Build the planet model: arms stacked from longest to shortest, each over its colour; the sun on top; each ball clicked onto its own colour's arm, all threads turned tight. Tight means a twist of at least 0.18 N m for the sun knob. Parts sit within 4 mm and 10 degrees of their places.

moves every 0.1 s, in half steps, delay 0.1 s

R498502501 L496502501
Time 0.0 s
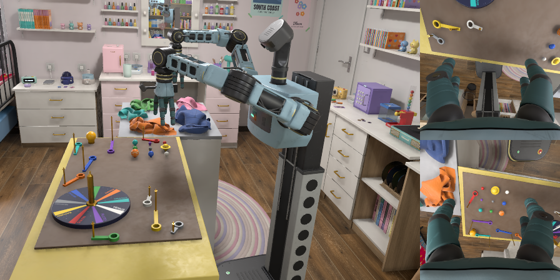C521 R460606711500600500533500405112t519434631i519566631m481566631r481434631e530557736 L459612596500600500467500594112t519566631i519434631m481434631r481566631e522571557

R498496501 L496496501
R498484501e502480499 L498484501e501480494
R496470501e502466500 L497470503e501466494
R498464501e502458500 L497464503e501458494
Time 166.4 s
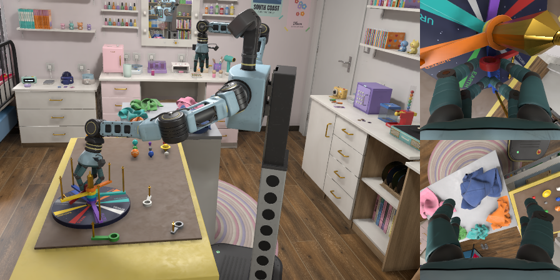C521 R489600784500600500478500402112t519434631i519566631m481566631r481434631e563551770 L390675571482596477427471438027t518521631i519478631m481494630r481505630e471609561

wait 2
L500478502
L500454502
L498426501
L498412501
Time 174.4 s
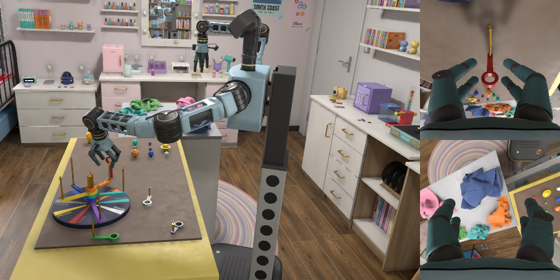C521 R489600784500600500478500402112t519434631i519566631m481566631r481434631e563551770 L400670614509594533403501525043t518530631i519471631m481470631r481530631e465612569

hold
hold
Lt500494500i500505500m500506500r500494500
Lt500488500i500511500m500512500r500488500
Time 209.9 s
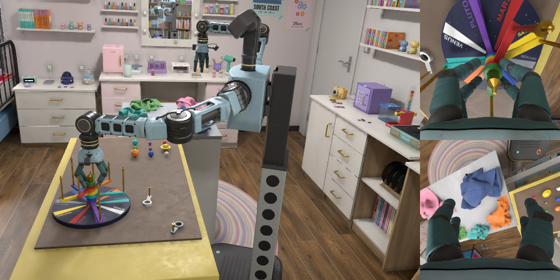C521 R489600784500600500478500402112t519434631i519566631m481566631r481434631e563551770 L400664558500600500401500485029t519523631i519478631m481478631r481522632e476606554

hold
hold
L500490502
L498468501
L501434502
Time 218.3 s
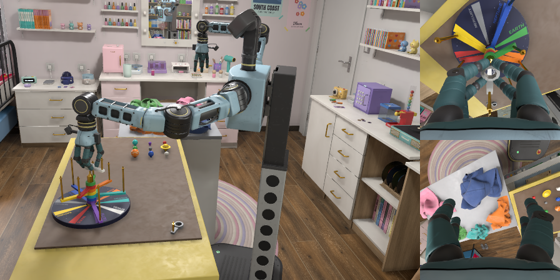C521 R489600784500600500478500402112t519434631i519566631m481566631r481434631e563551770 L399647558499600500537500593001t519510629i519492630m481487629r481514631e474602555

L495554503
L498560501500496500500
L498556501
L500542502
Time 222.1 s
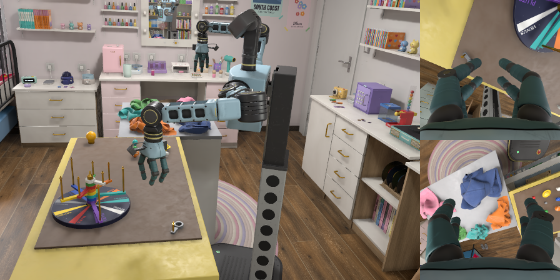C521 R489600784500600500478500402112t519434631i519566631m481566631r481434631e563551770 L463649537499600500427499569028t519522631i519478631m481478631r481522631e540578539

L598574474500448498500
L562598483500466498500
L533610492500482498500
L511596499e481520487
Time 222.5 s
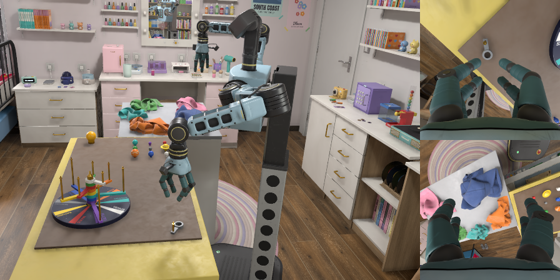C521 R490600784500600500478500402112t519434631i519566631m481566631r481434631e563551770 L479662532499600500411499545028t519522631i519478631m481478631r481522631e547577542

L502570500
L500538502
L499518504
L499506504
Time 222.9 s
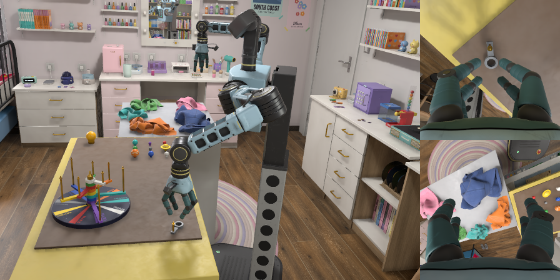C521 R489600784500600500478500402112t519434631i519566631m481566631r481434631e563551770 L480674532500600500410500544028t519522631i519478631m481478631r481522631e544579540

hold
hold
L497516505500496500500
L496532507500490500500
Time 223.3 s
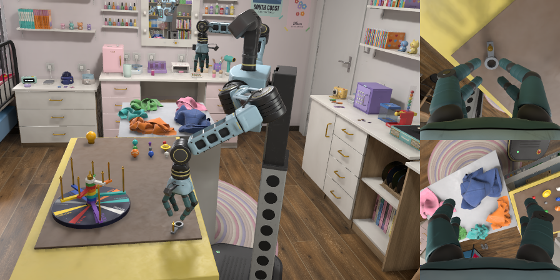C521 R489600784500600500478500402112t519434631i519566631m481566631r481434631e563551770 L480675532500600500410500544028t519522631i519478631m481478631r481522631e544580540

L498550510500488500500
L498556510498486500500
L498552508
L499540506
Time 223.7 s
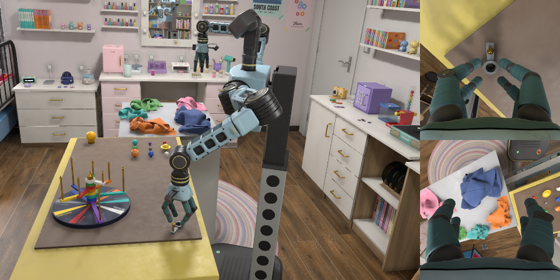C521 R489600784500600500478500402112t519434631i519566631m481566631r481434631e563551770 L480683533500600500407500537028t519522631i519478631m481478631r481522631e538582538

L497522503500498500500
hold
L499504504t500495500i500505500m500505500r500495500
hold
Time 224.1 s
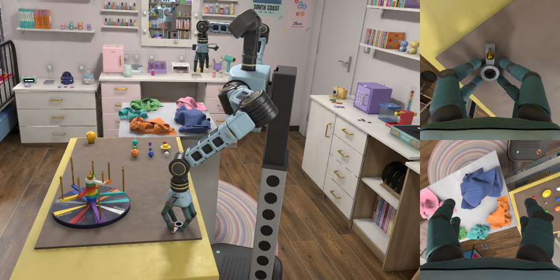C521 R489600785500600500478500402112t519434631i519566631m481566631r481434631e563551770 L479687533500600500406500535028t519522631i519478631m481478631r481522631e537582537

Lt500495500i500505500
Lt500495500i500505500m500505500r500495500
Lt500495500i500505500r500495500
Lt500495500i500505500m500505500r500495500
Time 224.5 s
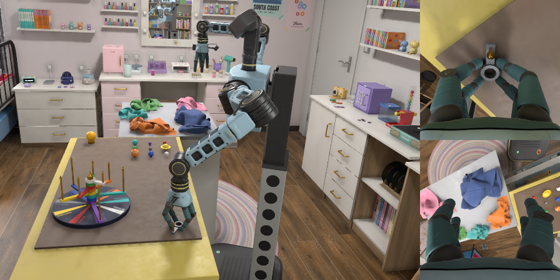C521 R489600784500600500478500402112t519434631i519566631m481566631r481434631e563551770 L480687533500600500406500535018t519516631i519482631m481483631r481517631e537582537

Lt500495500i500505500m500505500r500495500
Lt500501500i500505500m500499500r500495500
Lt500498499i500504499m500503499r500497499
Lt500494498i500508497m500508497r500493497
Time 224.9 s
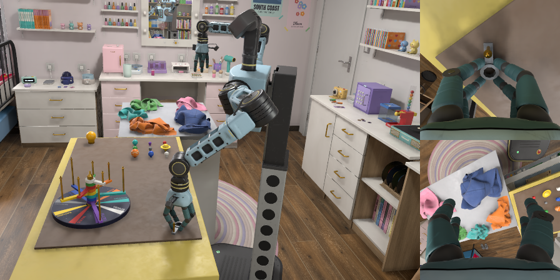C521 R489600784500600500478500402112t519434631i519566631m481566631r481434631e563551770 L480686533500600500406500535013t519514631i519484632m481484631r481514632e537582537

Lt500491496i500512495m500513495r500490495
Lt500492497
Li500512496m500509497r500493497
Lm500507498
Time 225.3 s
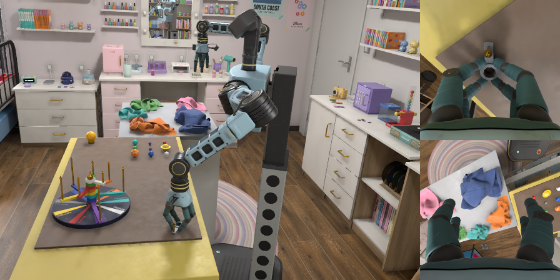C521 R489600784500600500478500402112t519434631i519566631m481566631r481434631e563551770 L480687533500600499406500535010t519512630i519485631m481489630r481510629e537582537

hold
hold
L495482503
L490458506500504500500e521492507
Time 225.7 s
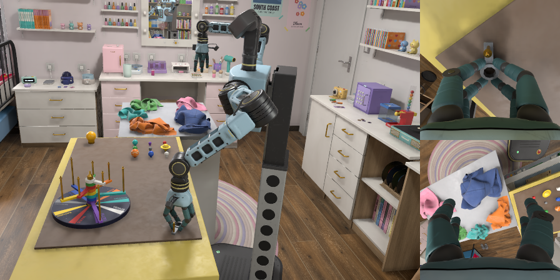C521 R489600784500600500478500402112t519434631i519566631m481566631r481434631e563551770 L480687533500600499406500535010t519512631i519486631m481489630r481510629e537582538

L473424510500512500500i500512495r500495498e525492508
L452402519500522500500e513496505
L418400529500536500500e479506495
L392410536500546498500e446518484
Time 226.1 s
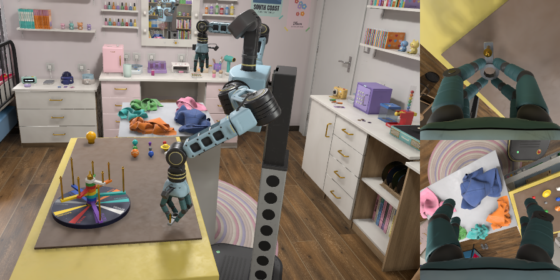C521 R489600784500600500478500402112t519434631i519566631m481566631r481434631e563551770 L474673535500600499410500543010t519512631i519486631m481489630r481510629e539581538

L372422539500554498500e421530480
L363428541502558500500
L363430543502558500500t499492497r500496499
L365428544500558500500
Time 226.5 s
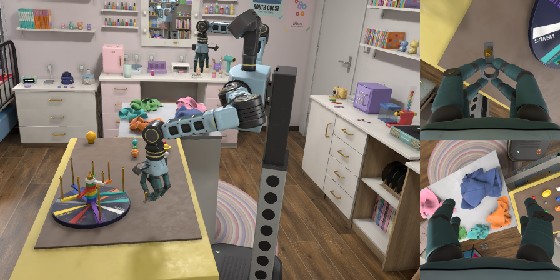C521 R489600784500600500478500402112t519434631i519566631m481566631r481434631e563551770 L453660541500600500428500570010t519512631i519486631m481489630r481510629e523587535

L366428546500558502500
L364432546500558502500
L360442545500560502500
L359456544500560502500
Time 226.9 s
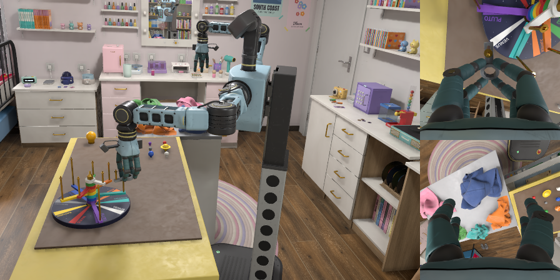C521 R489600784500600500478500402112t519434631i519566631m481566631r481434631e563551770 L429647548500600500457500590010t519512631i519486631m481489630r481510630e500594538

L362482545500560502500e371526562
L373506544500554502500
L400522534498544501500
L430524523497530503500
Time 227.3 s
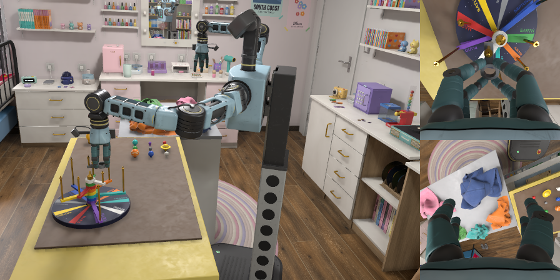C521 R489600784500600500478500402112t519434631i519566631m481566631r481434631e563551770 L406644556501600501490499600010t519512631i519486631m481489630r481510630e478598551

L460520512497518503500
hold
L491506502
hold
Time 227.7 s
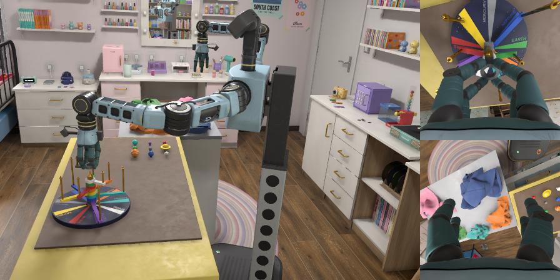C521 R489600784500600500478500402112t519434631i519566631m481566631r481434631e563551770 L399647558500600501501499600010t519512631i519486631m481489630r481510630e474599555

hold
hold
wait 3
L500514502500506500500
L501528502500510500500i501512495m501505498r501496499
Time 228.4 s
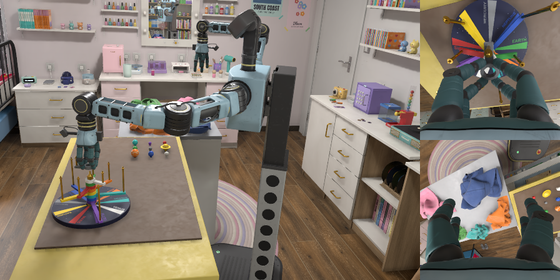C521 R489600784500600500478500402112t519434631i519566631m481566631r481434631e563551770 L399647558500600500501500600010t519512631i519486631m481489630r481510630e474599555

L501542502
L500548502
L500544502500502500500
L500534502
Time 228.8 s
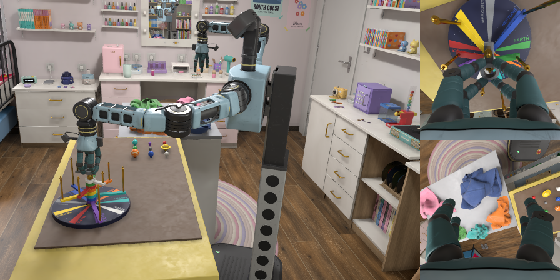C521 R489600784500600500478500402112t519434631i519566631m481566631r481434631e563551770 L399654558500600500506500600010t519512631i519486631m481489630r481510630e475602554

L500520502
hold
Li501513495m501505498r501496499
hold
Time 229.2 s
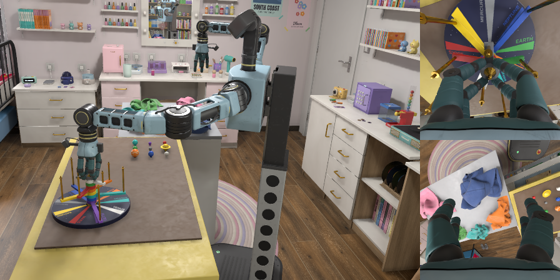C521 R489600784500600500478500402112t519434631i519566631m481566631r481434631e563551770 L399657558500600500506500600010t519512631i519486631m481489630r481510630e475602554

hold
Lt499496498i501506497m501503499r501498499
Lt500499500i500499500m500501500r500500499
Lt500502500i500498500m500498500r500502500
Lt500504500i500496500m500496500r500504500
Lt500509500i500492500m500490500r500511500
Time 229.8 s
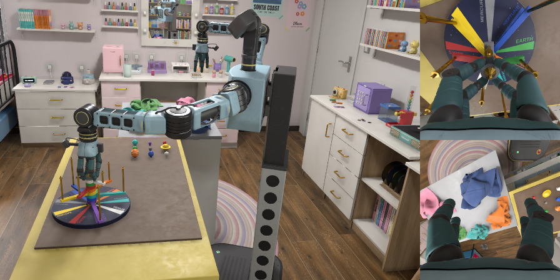C521 R489600784500600500478500402112t519434631i519566631m481566631r481434631e563551770 L399657558500600500506500600015t520515631i519484631m481488630r481512630e475602554

Lt499509500i500491500m500489501r500512501
Li500496500r500510500
Lt499502500m500496500r500504500
Lt500499500m500499500
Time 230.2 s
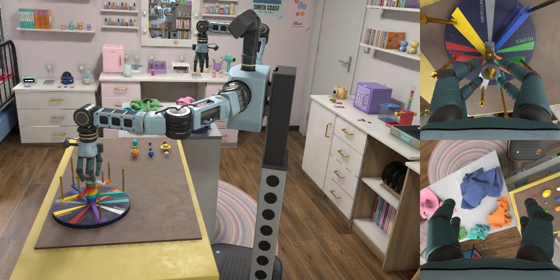C521 R489600784500600500478500402112t519434631i519566631m481566631r481434631e563551770 L399657558500600500506500600030t519523631i519477631m481477631r481523631e475602554

Li500501500r500499500
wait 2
L498492501
L497476503
L499452504
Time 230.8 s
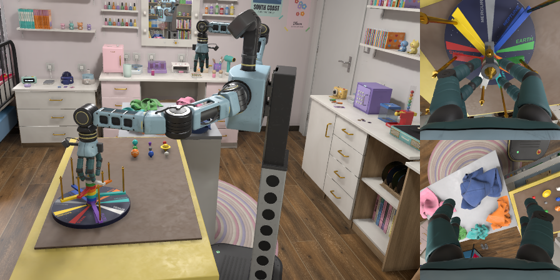C521 R489600784500600500478500402112t519434631i519566631m481566631r481434631e563551770 L399656558499600500506500600028t519522631i519478631m481478631r481522631e475602554

L499428504
L500420502
L500432502
L500454502
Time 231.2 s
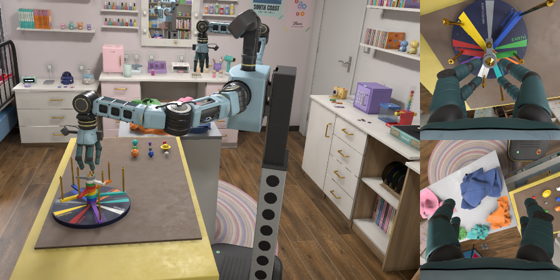C521 R489600784500600500478500402112t519434631i519566631m481566631r481434631e563551770 L399643558499600500506500600028t519522631i519478631m481478631r481522631e474598554

hold
hold
L497500503
hold
hold
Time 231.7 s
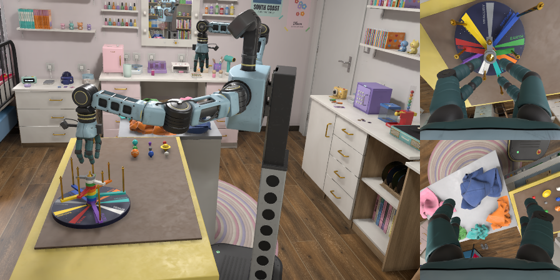C521 R489600784500600500478500402112t519434631i519566631m481566631r481434631e563551770 L399640558500600500506500600028t519522631i519478631m481478631r481522631e474597555

B501499496
B503496485
B505492470
B508488455
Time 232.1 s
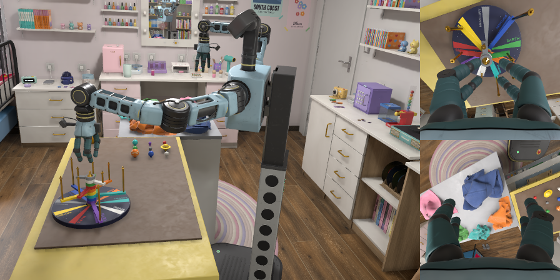C521 R494599788500600500474500403112t519434631i519566631m481566631r481434631e567551771 L394640566500600501511499599028t519522631i519478631m481478631r481522631e469597560

B510484443
B512482434
B512481429
B512480428
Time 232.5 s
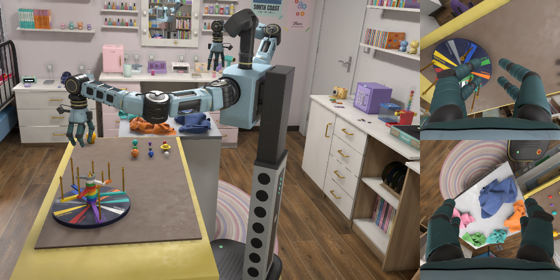C521 R517600806500600500457500410112t519434631i519566631m481566631r481434631e585551775 L377640606500600500529500596028t519522631i519478631m481478631r481522631e449597585

B511481431
B511482438
B509486449
B507490463
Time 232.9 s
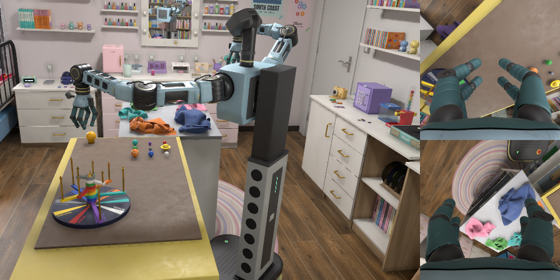C521 R543600818500600500441500419112t519434631i519566631m481566631r481434631e603551775 L369640648500600500546500589028t519522631i519478631m481478631r481522631e435597615

B504495478
B502498490
B503498488
B507496475
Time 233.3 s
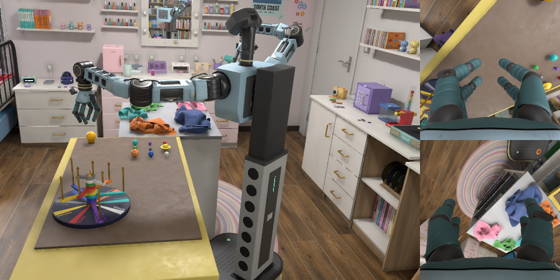C521 R550599820500600500437500423112t519434631i519566631m481566631r481434631e608551774 L367640659500600501551500586028t519522631i519478631m481478631r481522631e432597623

B511494458
B515491445
B518489436
B520488431
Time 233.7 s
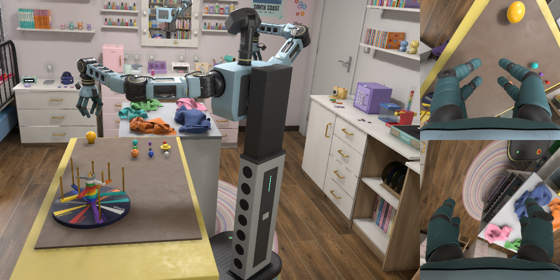C521 R569600825500600500426500433112t519434631i519566631m481566631r481434631e619551771 L364640693500600501563500577028t519522631i519478631m481478631r481522631e422597649

B520488429
B519489430
B517490436
B514491446
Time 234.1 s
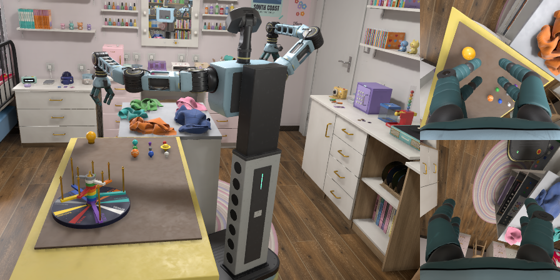C521 R596600827500600500413500450112t519434631i519566631m481566631r481434631e634551763 L368640740500600500578500563028t519522631i519478631m481478631r481522631e416597684

B511493459
B507496473
hold
hold
